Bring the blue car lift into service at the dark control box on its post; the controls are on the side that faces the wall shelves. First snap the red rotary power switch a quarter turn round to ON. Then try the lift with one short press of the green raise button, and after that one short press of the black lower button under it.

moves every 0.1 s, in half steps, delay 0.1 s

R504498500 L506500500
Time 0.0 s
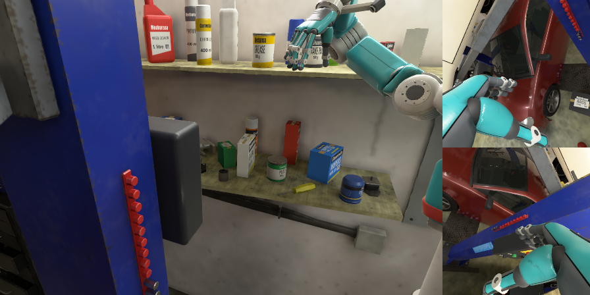C523 R540512370500600500419500441063t510492581i514569582m503570583r492570580l481569568e575503422 L572505324500600500581500559063t510508581i514431582m503430583r492430580l481431568e624484298

Rt505502501i500502499m500501500
Rt524517500i501506497m500506499r500503499
R506500500t538538491i502516491m500515497r499509497l498503498
Rt534555478i503520486m500522492r498519490l496506496
Rt509559469i503518485m500523487r497521487l493511491
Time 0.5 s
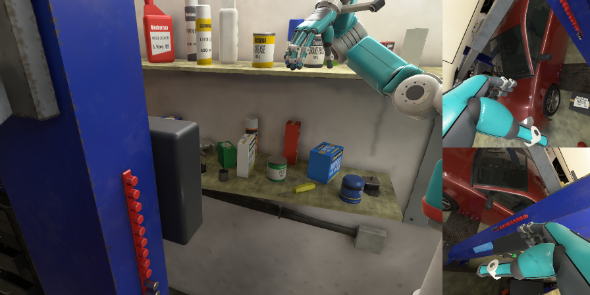C523 R540512370500600500419500441060t533507582i515576579m503576582r492573579l481569567e575503422 L572505324500600500581500559063t510508581i514431582m503430583r492430580l481431568e624484298

Rt492543475m500513491l494510490
Rt486522488i501505495m500507494r499506495l497504495
Rt492506498i500501500
Rt494499504i501494506m500486509r500492506l499500499
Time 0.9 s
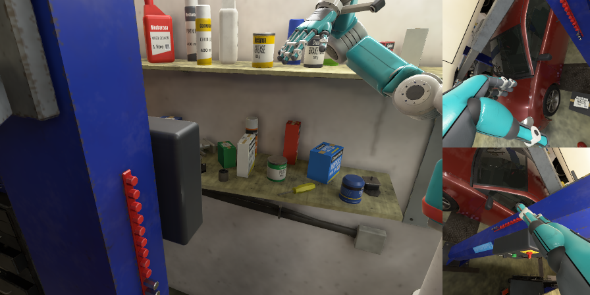C523 R540512370500600500419500441021t543565550i518594565m502598571r489594567l475579559e575503422 L572505324500600500581500559063t510508581i514431582m503430583r492430580l481431568e624484298

Rt493494508i501489510m501448510r502460513l501484508
Rt489489510i501483513m501430485r504435494l507457503
Rt485488508i501487509m501446462r504442467l511448482
Rr503470460l508465468
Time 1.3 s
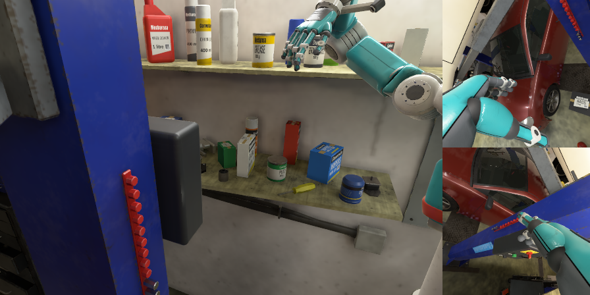C523 R540512370500600500419500441000t534561558i519584574m503549580r491555579l478560569e575503422 L572505324500600500581500559063t510508581i514431582m503430583r492430580l481431568e624484298

Rt493495502i500495502l505488473
Rt497498500i500497501m500500494l502500489
Rt500499501i500497501r500500497l501500496
R496502500494502502500t500499500l500501498
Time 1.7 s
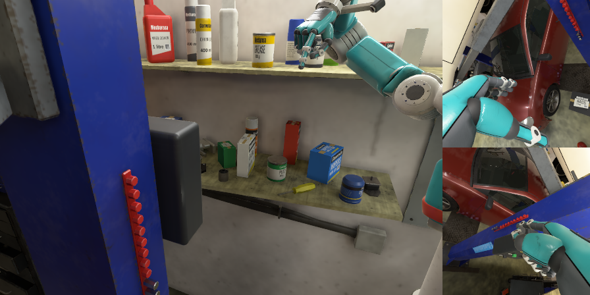C523 R540512370500600500419500441000t522552562i519574580m504526543r494525540l486524538e575503422 L572505324500600500581500559063t510508581i514431582m503430583r492430580l481431568e624484298

R482510503486504503500
R466518507476506504500 L504498500
R455522509468508504500
R455524511464510505500
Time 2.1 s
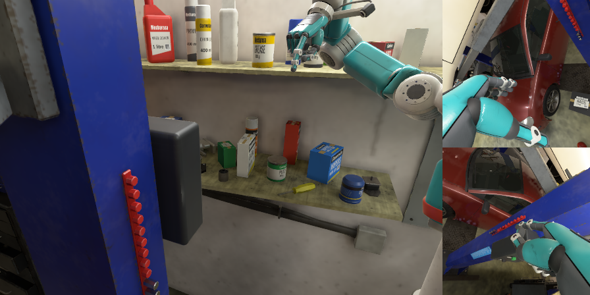C523 R535514371498599490418493444000t522551562i519573580m504526542r494524538l485525536e573509424 L572505324500600500581500559063t510508581i514431582m503430583r492430580l481431568e624484298

R461526509464512505500
R468524506464512505500e443624456
R474522506464514505500
R481522509466518507500
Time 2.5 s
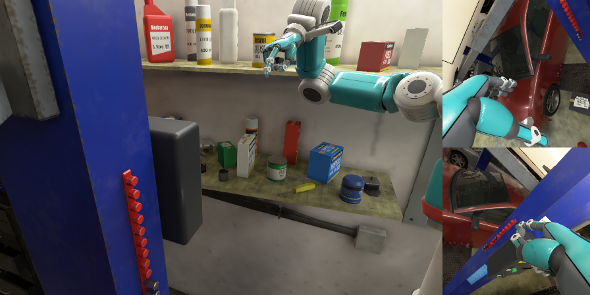C523 R525519372493593464414476454000t522551562i519573580m504526542r494524538l485525536e562532420 L572505324500600500581500559063t510508581i514431582m503430583r492430580l481431568e624484298

R489522513466518507500
R493524517467518509500
R491526519467518509500
R488528521467516509500
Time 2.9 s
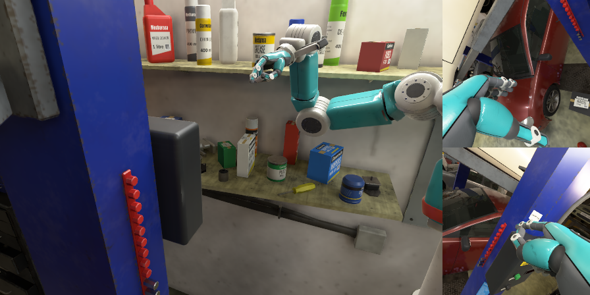C523 R521524374483581443411463474000t522551562i519573580m504526542r494524538l485525536e562550413 L572505324500600500581500559063t510508581i514431582m503430583r492430580l481431568e624484298

R486532521467516509500
R484538521467516511500
R480542524467516511500
R476548524467516513500
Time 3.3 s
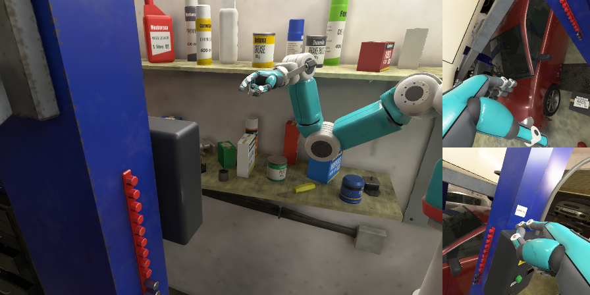C523 R516530379470562428412453496000t522551562i519573580m504526542r494524538l485525536e567564405 L572505324500600500581500559063t510508581i514431582m503430583r492430580l481431568e624484298

R474554522467516513500
R469558520467516511500
R463562519467516511500
R459568513467516511500 L504500500
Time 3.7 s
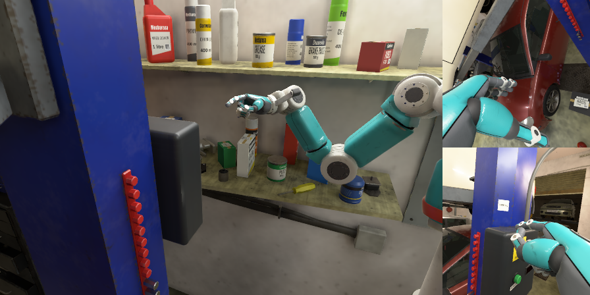C523 R508543384456537418417448521000t522551562i519573580m504526542r494524538l485525536e576576393 L572505324500600500581500559063t510508581i514431582m503430583r492430580l481431568e624484298

R459572509467516511500
R462564507473514508500
R472548504479510508500
R484528501486506505500
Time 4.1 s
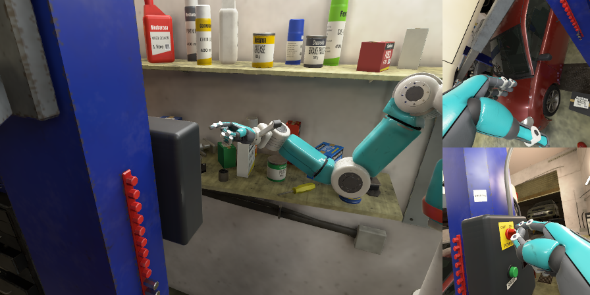C523 R500556386446517418424449540000t522551562i519573580m504526542r494524538l485525536e577578386 L572505324500600500581500559063t510508581i514431582m503430583r492430580l481431568e624484298

hold
hold
hold
hold
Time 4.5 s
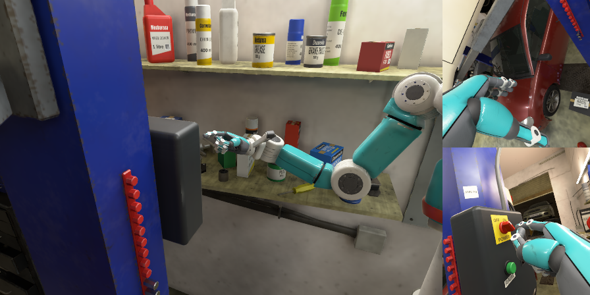C523 R497559386443511418426450545000t522551562i519573580m504526542r494524538l485525536e576577384 L572505324500600500581500559063t510508581i514431582m503430583r492430580l481431568e624484298

hold
R506496498
R508496499
R508496499
hold
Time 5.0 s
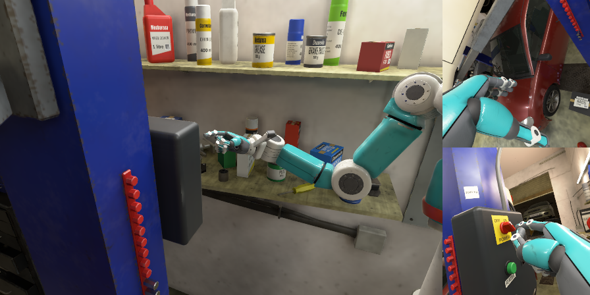C523 R497559386443511418426450545000t522551562i519573580m504526542r494524538l485525536e576578384 L572505324500600500581500559063t510508581i514431582m503430583r492430580l481431568e624484298

hold
R485498491498504502500
R467498482496508504500
R462498477
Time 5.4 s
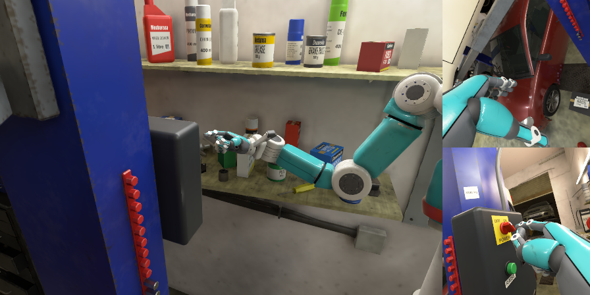C523 R496559386443510419426450546000t522551562i519573580m504526542r494524538l485525536e575577383 L572505324500600500581500559063t510508581i514431582m503430583r492430580l481431568e624484298

R468496476
R480496477
R489494481
R491488491
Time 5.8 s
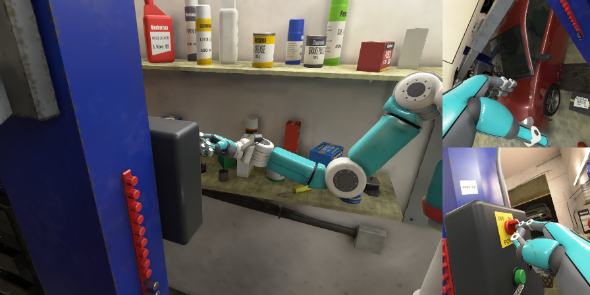C523 R488559381441509420428449548000t522551562i519573580m504526542r494524538l485525536e570574380 L572505324500600500581500559063t510508581i514431582m503430583r492430580l481431568e624484298

R492482501498502498500
R494482502496500494500
R496482500491500491500
R496484500487500485500i501504499
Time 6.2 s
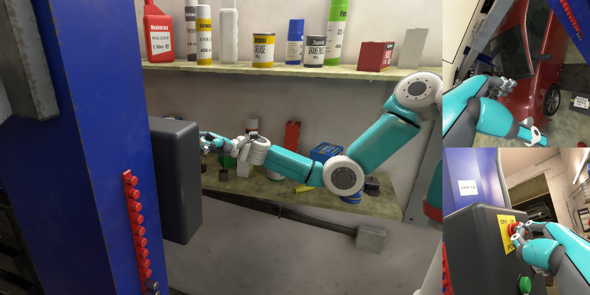C523 R486556380440509420427452549000t522551562i518568582m504526542r494524538l485525536e568572380 L572505324500600500581500559063t510508581i514431582m503430583r492430580l481431568e624484298

R496486500482500479500i501504499
R498486500480500477500i501505498
R498488500480500477500i500507498e491492487
R498490502482500479500i500508497e489492485
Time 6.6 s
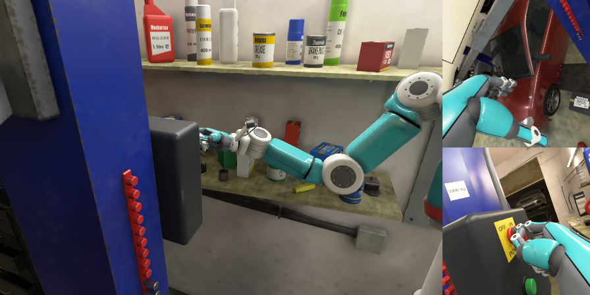C523 R485554380441507419422468554000t522551562i519566582m504526542r494524538l485525536e567572380 L572505324500600500581500559063t510508581i514431582m503430583r492430580l481431568e624484298

R498494502482500479500
R500496502485500481500i499508497
R500496502485500483500i499510496
R498500504489500485500i497511496
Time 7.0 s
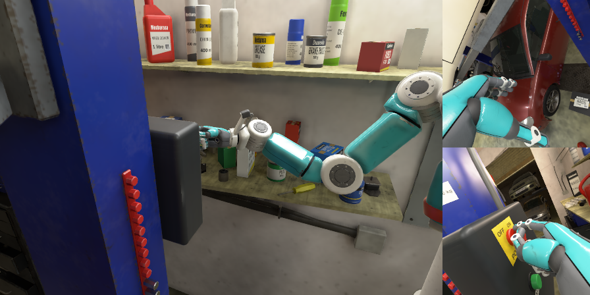C523 R484552380443506418419486556000t522551562i522568581m504526542r494524538l485525536e565570378 L572505323500600500581500559063t510508581i514431582m503430583r492430580l481431568e624484298

R496504504491500489500i496510496
Ri495511496
Ri494511495
Ri493512495
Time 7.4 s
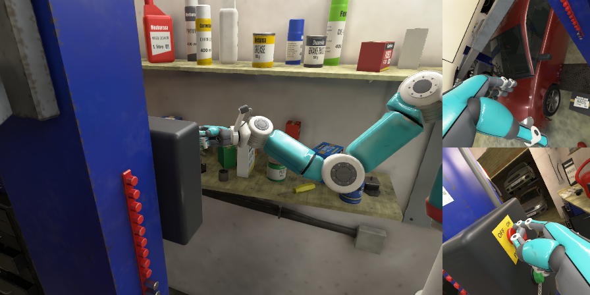C523 R485551379443504418418495557000t522551562i523569581m504526542r494524538l485525536e564569377 L573505323500600500581500559063t510508581i514431582m503430583r492430580l481431568e623484298

Ri492512495
R498504506i492513495
R510496505i491513495
R523490508
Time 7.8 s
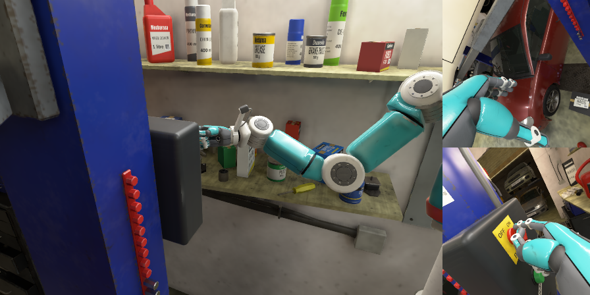C523 R485551379443505418418495557000t522551562i522570581m504526542r494524538l485525536e564569377 L573505323500600500581500559063t510508581i514431582m503430583r492430580l481431568e623484299

R532494522i492511495
R534504532
R530528528502496496500i500499500
R521554516504494494500i503492504
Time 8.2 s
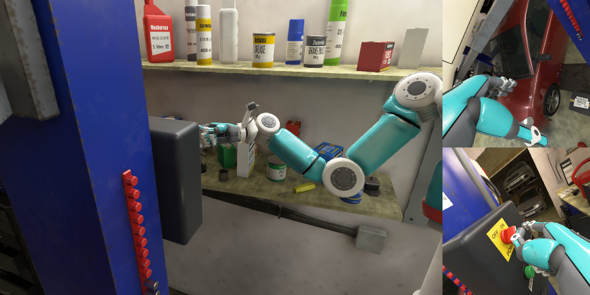C523 R490552384443505418418496557000t522551562i513582575m504526542r494524538l485525536e567572377 L571505324501600500581500559063t510508581i514431582m503430583r492430580l481431568e624484298

R512570505506492494500i504491504
R506574496506490494500i504494502
R501568490506490494500
R497556488506492494500
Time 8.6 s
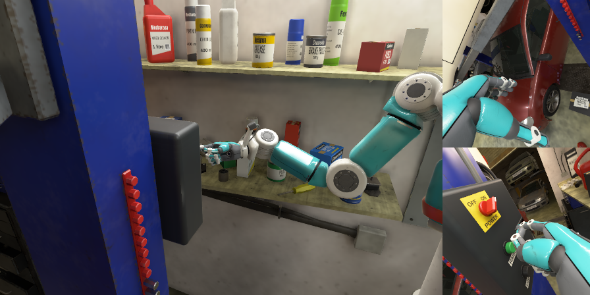C523 R491567385449511415414498551000t522551562i518573580m504526542r494524538l485525536e571575381 L572505324500600500581500559063t510508581i514431582m503430583r492430580l481431568e624484298

R495534486504494496500
R497514482
R497504480500500500500
R496500478
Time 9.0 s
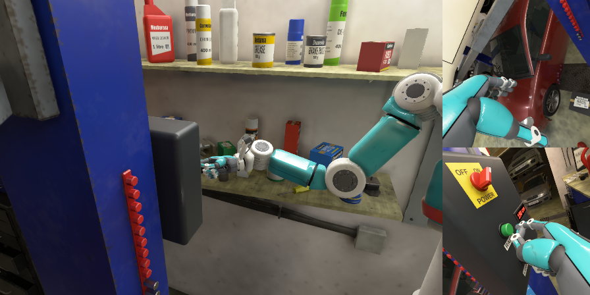C523 R490574381452514413412500548000t522551562i519572580m504526542r494524538l485525536e571575382 L572505324500600500581500559063t510508581i514431582m503430583r492430580l481431568e624484298

R496496478
R496496478
R496498478
R496498476i500500501
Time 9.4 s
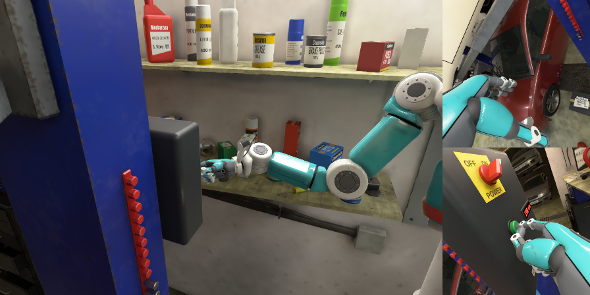C523 R488574377452514413413500549000t522551562i519574579m504526542r494524538l485525536e570574379 L572505324500600500581500559063t510508581i514431582m503430583r492430580l481431568e624484298

R496498476i500500501
Ri501498501
R500500496i502496502
R503500514
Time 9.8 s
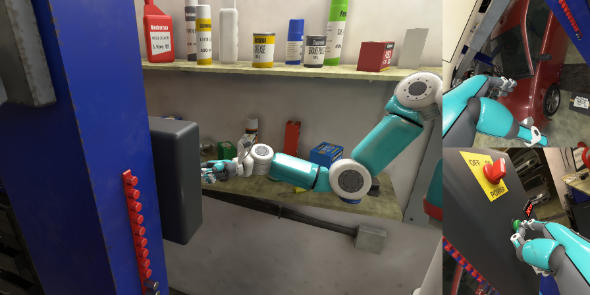C523 R488573376451513414413500550000t522551562i518578578m504526542r494524538l485525536e570574377 L573504325500600499581500559063t510508581i514431582m503430583r492430580l481431568e624484298

R510500529i502493503
R519502539
R520516533502498498500
R518534525504500496500i499500500
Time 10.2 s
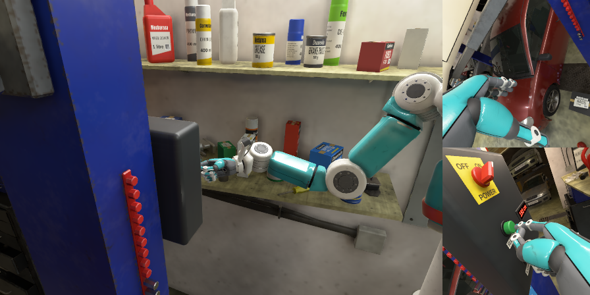C523 R489575381452514413413500548000t522551562i520571581m504526542r494524538l485525536e571575381 L571505323501600500581500559063t510508581i514431582m503430583r492430580l481431568e624484298

R511554509504500494500i499501499
R504564498506500494500i499502499
R499554488506500494500
R497536484
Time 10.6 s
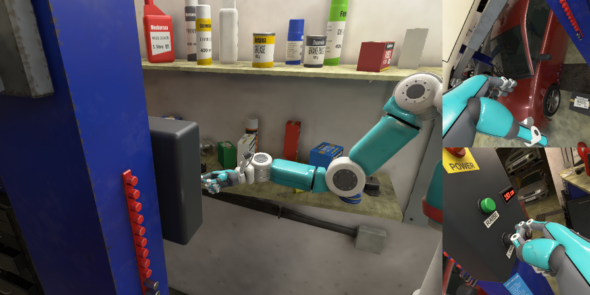C523 R491587383453519414413502548000t522551562i519572580m504526542r494524538l485525536e572576384 L572505324500600500581500559063t510508581i514431582m503430583r492430580l481431568e624484298

R499518488502500498500
hold
hold
hold
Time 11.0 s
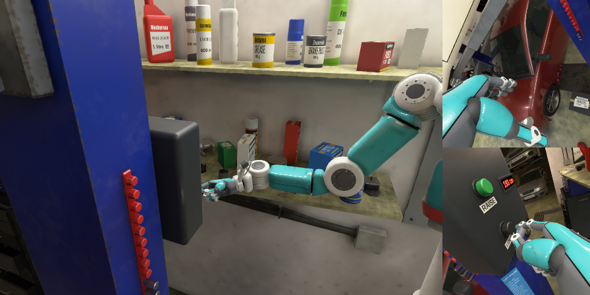C523 R490590381453521414413503548000t522551562i519573580m504526542r494524538l485525536e571575383 L572505324500600500581500559063t510508581i514431582m503430583r492430580l481431568e624484298

R501496492
R499496484
R496496478498502500500
R496496476
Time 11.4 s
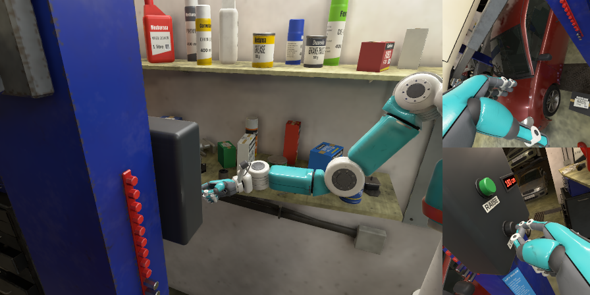C523 R489590379453520414413503549000t522551562i519573580m504526542r494524538l485525536e571575382 L572505324500600500581500559063t510508581i514431582m503430583r492430580l481431568e624484298

R496496476500500500500
R498496478
R498498478
hold
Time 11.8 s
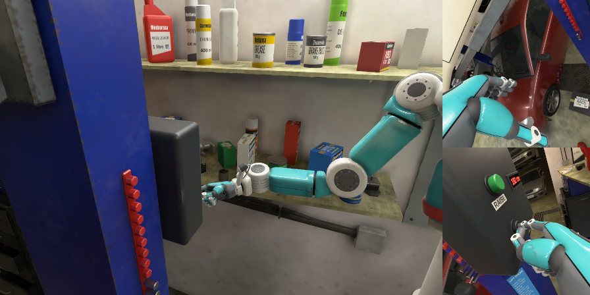C523 R488590376452520415413503550000t522551562i517577578m504526542r494524538l485525536e570574380 L573504325500600499581500559063t510508581i514431582m503430583r492430580l481431568e624484298

R500500498i502494503
R505500516i502493503
R512498529i502494502
R521496541i501495502e505502518
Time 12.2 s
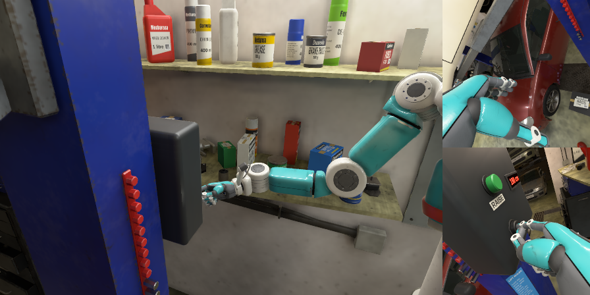C523 R488590378452520415413504549000t522551562i519573580m504526542r494524538l485525536e570575381 L572505323500600500581500559063t510508581i514431582m503430583r492430580l481431568e624484298

R534490552
R544482555i500501500
R546472551i499502499
R541468543
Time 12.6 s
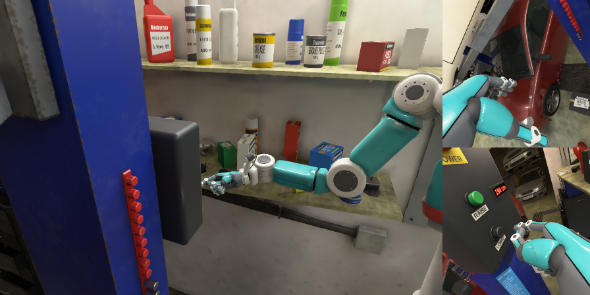C523 R495588389453521414413504549000t522551562i520571581m504526542r494524538l485525536e574577385 L572505324500600500581500559063t510508581i514431582m503430583r492430580l481431568e624484298

R532470528
R521478514i500501500
R512488505
hold
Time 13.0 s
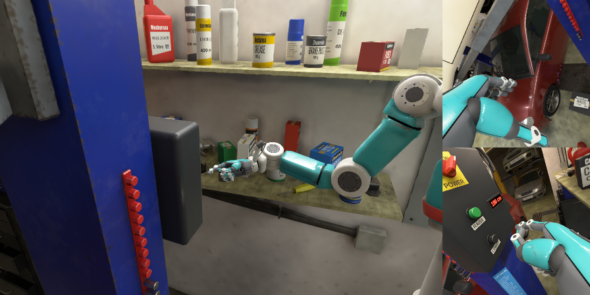C523 R500583394453521414413504549000t522551562i519573580m504526542r494524538l485525536e578578388 L572505324500600500581500559063t510508581i514431582m503430583r492430580l481431568e624484298

hold
hold
hold
hold
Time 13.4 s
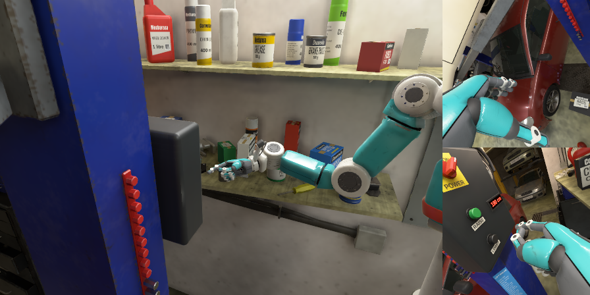C523 R500583394453520414413504549000t522551562i519573580m504526542r494524538l485525536e579579388 L572505324500600500581500559063t510508581i514431582m503430583r492430580l481431568e624484298

hold
hold
hold
hold
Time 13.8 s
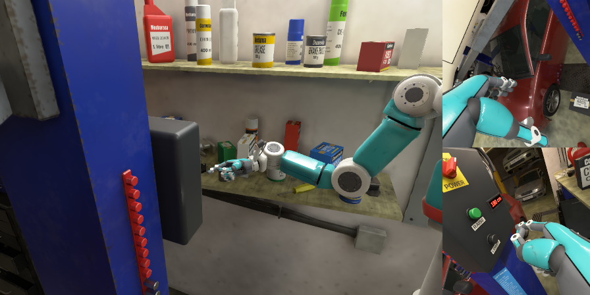C523 R500583394453520414413504549000t522551562i519573580m504526542r494524538l485525536e579579388 L572505324500600500581500559063t510508581i514431582m503430583r492430580l481431568e624484298

hold
hold
hold
hold
